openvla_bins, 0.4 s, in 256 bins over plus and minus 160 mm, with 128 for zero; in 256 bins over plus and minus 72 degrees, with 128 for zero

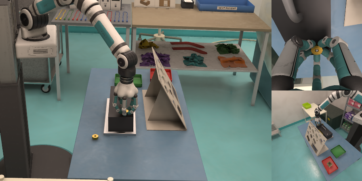R -47 94 1743, -4 89 45, 48 41 -77, 21, tips 0 -18 145, 18 -6 145, 10 15 145, -11 15 145, -17 -6 145. Base. Camera 1802, 4 -89 -45

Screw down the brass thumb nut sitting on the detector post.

128 128 128 125 201 166 10 128 128 128 129 129 128 129 127 128 128 127 127 128 128 128 128 128 128
